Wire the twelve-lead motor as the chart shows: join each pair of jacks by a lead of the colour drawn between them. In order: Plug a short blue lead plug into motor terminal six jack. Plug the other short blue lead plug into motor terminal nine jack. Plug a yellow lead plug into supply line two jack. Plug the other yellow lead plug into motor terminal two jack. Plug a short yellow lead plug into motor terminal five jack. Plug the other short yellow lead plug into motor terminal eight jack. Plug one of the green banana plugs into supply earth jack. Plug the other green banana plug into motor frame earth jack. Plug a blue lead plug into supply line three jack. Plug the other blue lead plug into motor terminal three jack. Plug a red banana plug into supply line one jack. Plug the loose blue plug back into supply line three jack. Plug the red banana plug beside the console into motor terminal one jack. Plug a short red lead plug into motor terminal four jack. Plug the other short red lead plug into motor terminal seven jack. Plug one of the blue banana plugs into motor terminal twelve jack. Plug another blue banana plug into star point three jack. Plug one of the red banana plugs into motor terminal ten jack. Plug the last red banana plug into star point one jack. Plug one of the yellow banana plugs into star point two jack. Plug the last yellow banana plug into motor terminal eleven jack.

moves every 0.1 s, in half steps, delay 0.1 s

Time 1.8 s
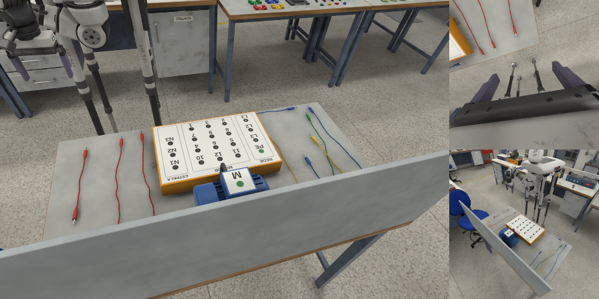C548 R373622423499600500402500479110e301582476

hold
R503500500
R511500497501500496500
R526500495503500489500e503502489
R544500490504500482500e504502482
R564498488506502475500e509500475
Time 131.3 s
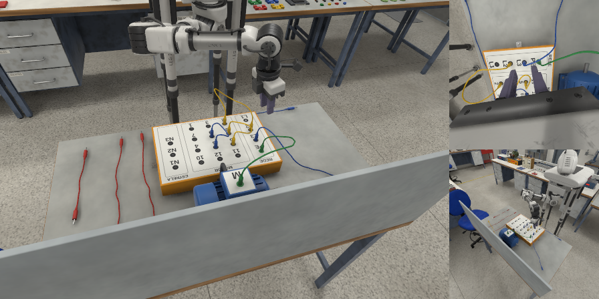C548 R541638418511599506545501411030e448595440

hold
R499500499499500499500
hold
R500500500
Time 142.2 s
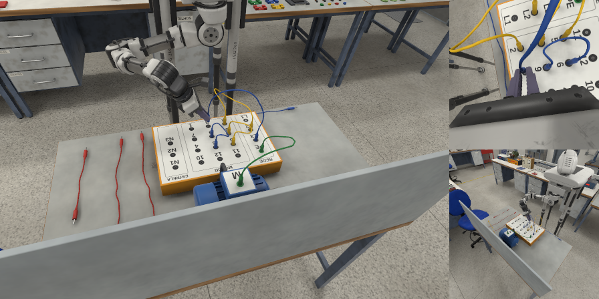C548 R491664434552584516529501404011e403637492

R499510501
R499512501
R500512500
R500512500
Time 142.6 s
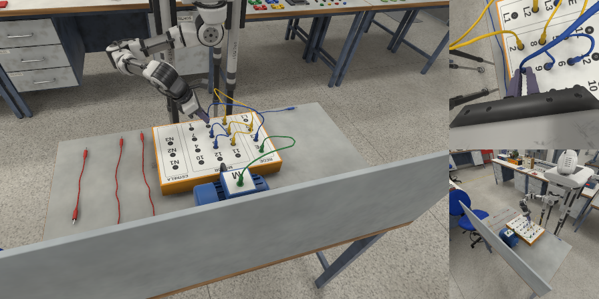C548 R491666435552584516529501404011e403639493

R500512500
R500516500
R500514500e500498503
R500516500
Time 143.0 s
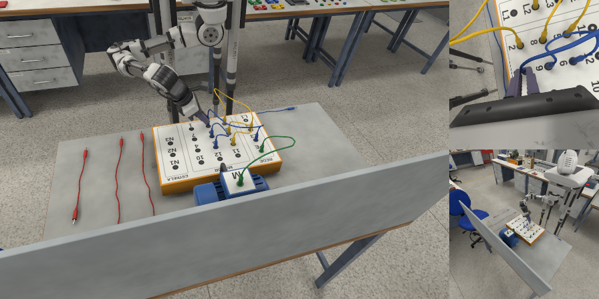C548 R491668435553584516529500404011e404640493

R500514500
R499516499
R499518499500500503500
R499524501
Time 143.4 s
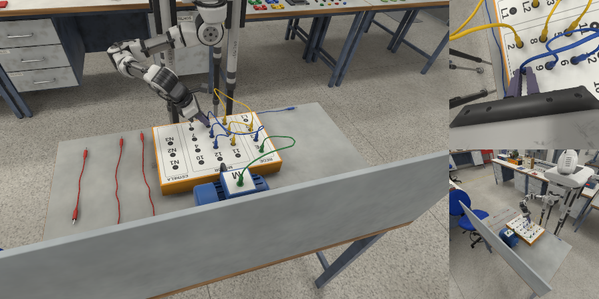C548 R491670435553583516529500404011e404641494

R500528500
R497526500
R499502499501500501500
R499502499500500503500
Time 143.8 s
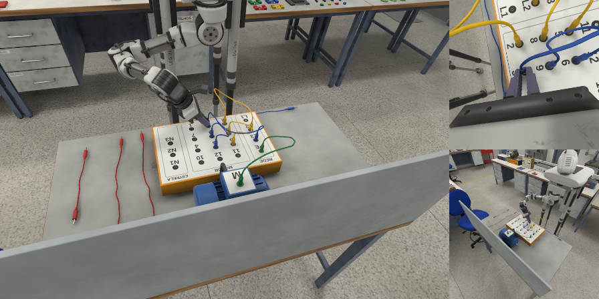C548 R491671435554583516529500404011e404642494

hold
hold
hold
hold
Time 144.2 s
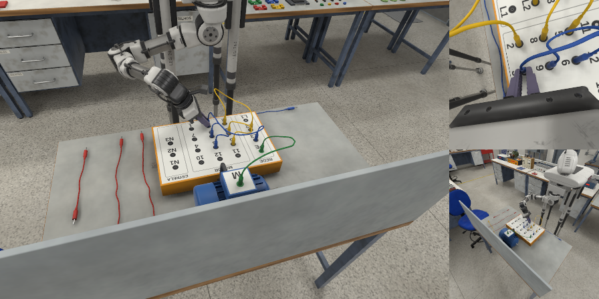C548 R491671435553583516529500404011e404642494

R497500500501500504500
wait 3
R500500500500500500500
hold
hold
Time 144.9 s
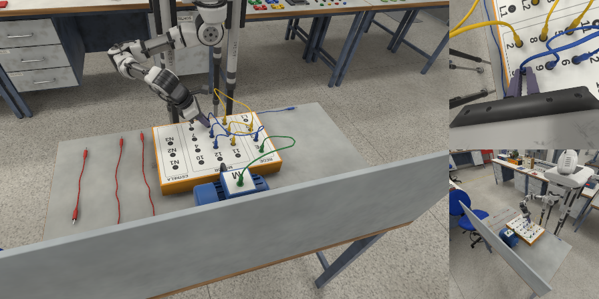C548 R491671435552584516528501404011e404641494

hold
R500500500500500500519
hold
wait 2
R500498500
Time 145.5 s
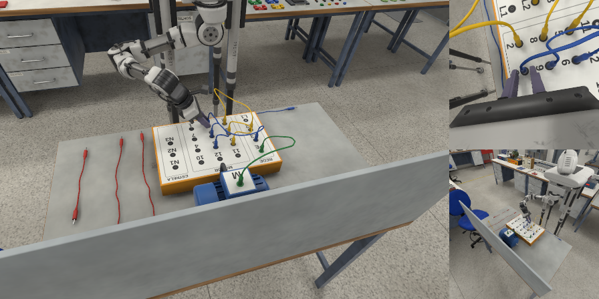C548 R491671435553584516528501404030e404642494

R493482499
R483460497499500501500
R472432494499496504500
R466410491497490508500e493434479
